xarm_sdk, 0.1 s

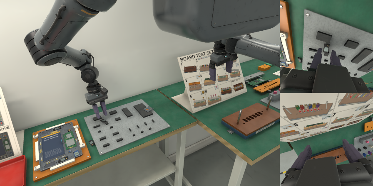R 238 -351 175, 1 -20 -98, -4 -98 20, 94. L 418 251 42, -24 -3 -97, 13 -99 0, 28. Base. Camera -362 405 587, 78 -38 -49, -46 -89 -6
right.set_servo_cartesian([238.3, -350.5, 174.5, 168.2, -0.8, -2.2])
right.set_gripper_position(850)
left.set_servo_cartesian([418.1, 251.1, 42.2, 179.9, 13.8, 7.4])
left.set_gripper_position(253)
base.move(0.0, 0.0, 0.0)

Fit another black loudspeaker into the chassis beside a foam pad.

right.set_servo_cartesian([238.3, -350.8, 174.5, 168.2, -0.9, -2.2])
left.set_servo_cartesian([418.1, 251.1, 35.2, 179.8, 13.8, 7.4])
base.move(0.1, 0.1, 0.0)
